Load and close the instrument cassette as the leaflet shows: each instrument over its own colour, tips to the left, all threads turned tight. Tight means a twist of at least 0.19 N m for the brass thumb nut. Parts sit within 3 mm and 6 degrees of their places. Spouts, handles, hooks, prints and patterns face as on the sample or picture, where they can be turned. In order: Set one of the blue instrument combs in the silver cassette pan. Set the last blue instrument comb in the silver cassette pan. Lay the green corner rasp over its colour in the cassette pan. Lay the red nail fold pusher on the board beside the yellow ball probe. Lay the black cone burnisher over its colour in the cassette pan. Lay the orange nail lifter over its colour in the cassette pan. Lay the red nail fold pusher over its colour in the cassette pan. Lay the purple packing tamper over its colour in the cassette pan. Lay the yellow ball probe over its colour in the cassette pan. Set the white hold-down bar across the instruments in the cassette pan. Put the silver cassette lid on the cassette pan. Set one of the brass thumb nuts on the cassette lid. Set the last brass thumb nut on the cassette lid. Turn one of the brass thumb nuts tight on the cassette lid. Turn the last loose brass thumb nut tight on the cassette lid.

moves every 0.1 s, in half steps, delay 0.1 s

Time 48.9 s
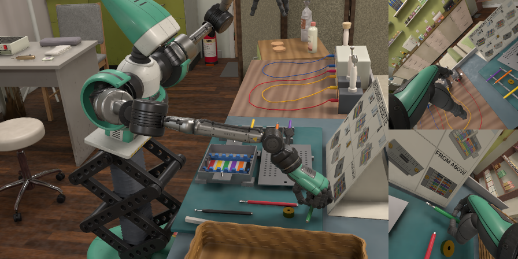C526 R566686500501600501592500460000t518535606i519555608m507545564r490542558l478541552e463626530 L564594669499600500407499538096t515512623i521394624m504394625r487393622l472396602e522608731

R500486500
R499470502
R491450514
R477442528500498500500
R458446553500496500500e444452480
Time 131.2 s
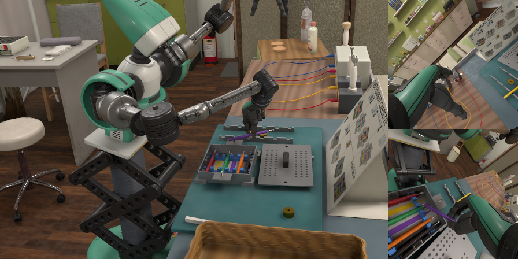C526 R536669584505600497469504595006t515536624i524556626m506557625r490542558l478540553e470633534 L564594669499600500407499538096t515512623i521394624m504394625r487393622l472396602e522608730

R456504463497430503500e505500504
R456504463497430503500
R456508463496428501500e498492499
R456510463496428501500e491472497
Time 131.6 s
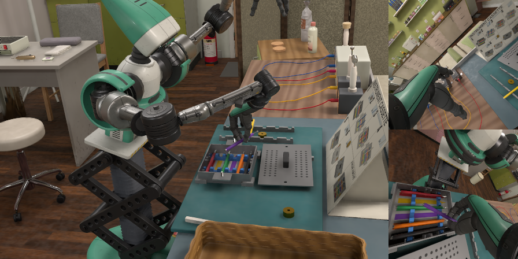C526 R528670577506600499428506570006t515536624i524556626m506557625r490542558l478540553e470633534 L564594669499600500407499538096t515512623i521394624m504394625r487393622l472396602e522608730

R457518465497434501500e489460496
R464530470497446501500e487462495
R476534479497460501500e489474496
R486530486498476499500e494486498
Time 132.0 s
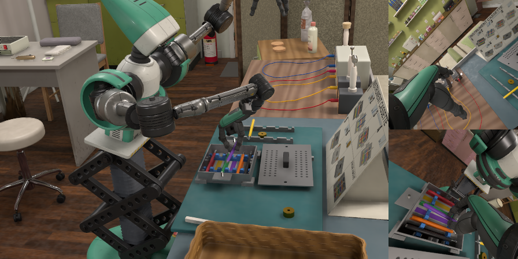C526 R520675571508600500406507534006t515536624i524556626m506557625r490542558l478540553e467627533 L564594669499600500407499538096t515512623i521394624m504394625r487393622l472396602e522608731

R493520495500490500500e498494499
R499508497t501506499m500496498
hold
hold
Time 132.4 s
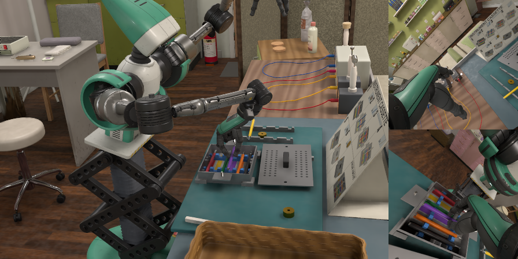C526 R519679569508600500404508527006t515536624i524556626m506557625r490542558l478540553e467625532 L564594669499600500407499538096t515512623i521394624m504394625r487393622l472396602e522608731

hold
hold
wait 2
R499500502497500501500
R499504502492500504500e507488509
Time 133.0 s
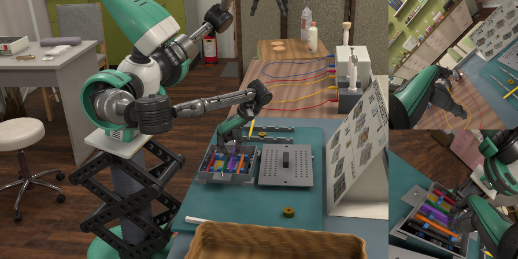C526 R519679569508600500404507527006t515535625i524556626m506557625r490542558l478540553e467625532 L564594669499600500407499538096t515512623i521394624m504394625r487393622l472396602e522608731

R499508502490500503500
R502510501491500501500e507486509
R500512500493500502500e506492506
R500510500e505498504
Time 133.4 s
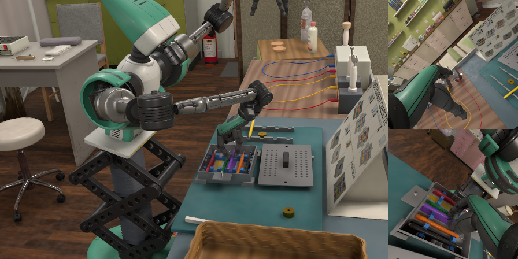C526 R519680570506600495404507527006t515535625i524556626m506557625r490542558l478540553e468624534 L564594669499600500407499538096t515512623i521394624m504394625r487393622l472396602e522608731

R500510500e502504501
R500512500e502504501
R500510500
hold
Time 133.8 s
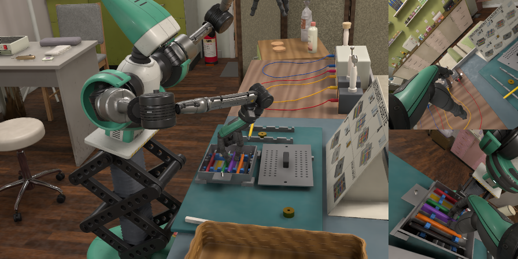C526 R519682569505600493404507527006t515535625i524556626m506557625r490542558l478540553e469624535 L564594669499600500407499538096t515512623i521394624m504394625r487393622l472396602e522608730

R500504500
Rt501507498m500498499
hold
hold
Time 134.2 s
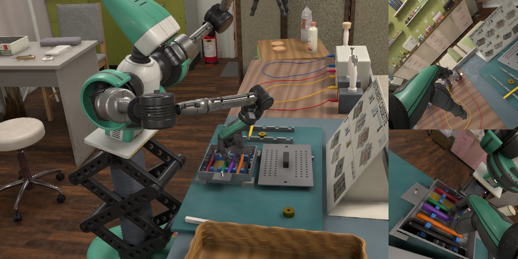C526 R519683569505600493404507527006t515535625i524556626m506556624r490542558l478540553e469624535 L564594669499600500407499538096t515512623i521394624m504394625r487393622l472396602e522608731

Rt500504499i500498499m500499500
Rt500499500i500499500m500499500
R498500499502500501500i500501500m500501500
Rt500499500i500502500m500502500
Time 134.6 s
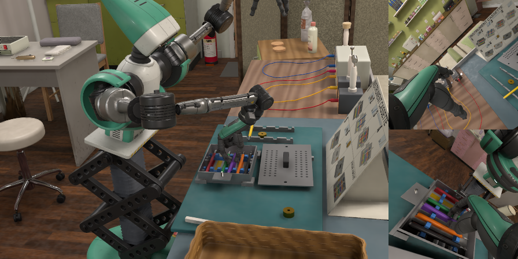C526 R519683569505600493404507527007t515534625i524556626m506556624r490542558l478540553e469624535 L564594669499600500407499538096t515512623i521394624m504394625r487393622l472396602e522608731

Rt500499500i500503500m500503500
Rt500498500i500503500m500504500
hold
Rm500504501
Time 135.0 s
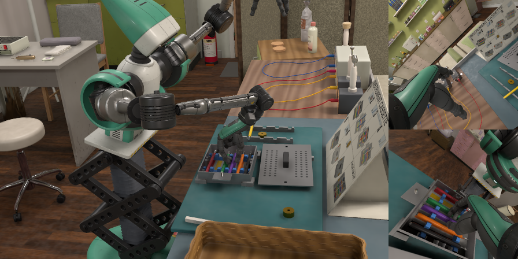C526 R519684569505600494404506527011t515532625i524559626m506558624r490542558l478540553e469624535 L564594669499600500407499538096t515512623i521394624m504394625r487393622l472396602e522608731

hold
R500498500
R500496500m500503501
R499488502m500503501
R501472503
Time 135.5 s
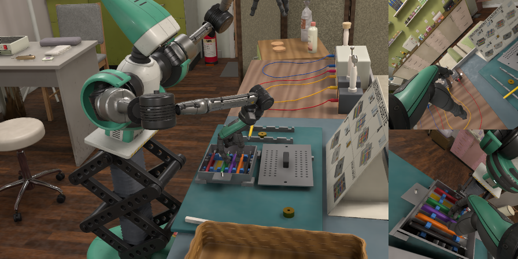C526 R519683569505600494404506527014t515532625i524560626m506561624r490542558l478540553e469624535 L564594669499600500407499538096t515512623i521394624m504394625r487393622l472396602e522608731

R505460515i500501500m500500501r500500502l500500502
R513454534t500501500m500498501r500500503l500499504
R523460561501498503500t500496499i500506500m500504500r500500504e537480539
R533470586503498503500i500506500l501499504e551484554
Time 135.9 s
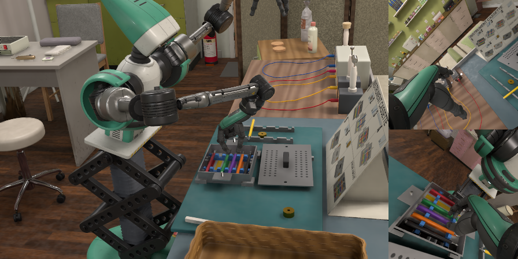C526 R521675574505600494404506527014t515532625i524561626m506561626r490542561l478540556e470622536 L564594669499600500407499538096t515512623i521394624m504394625r487393622l472396602e522608731

R541484604503498503500r500500502e560494568
R545494616506498502500t500498500r500500502e565506579
R547498619506496502500l500500501e564510589
R546498621506496502500r500500501e558510598
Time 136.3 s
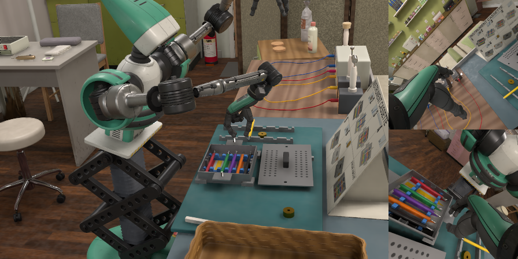C526 R529672595502600497403503525023t515528624i524566626m506566625r490542564l479539559e482620549 L564594669499600501407499538096t515512623i521394624m504394625r487393622l472396602e522608731

R545502616506498502500r500499501e552512604
R542506609504498499500e544526601
R535514591504498499500r500499501e534536589
R526524569504498499500r500499501
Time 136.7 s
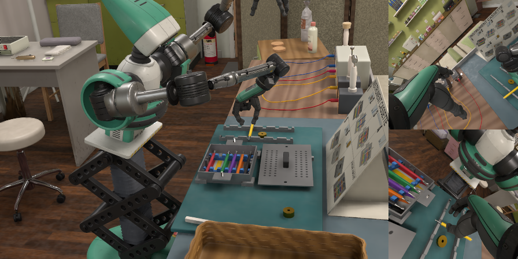C526 R538673618501600500403501523024t515527624i524566626m506566625r490541565l478539559e493623570 L564594669499600500407499538096t515512623i521394624m504394625r487393622l472396602e522608730

R518526545
R513520524
R505512510
R501506503
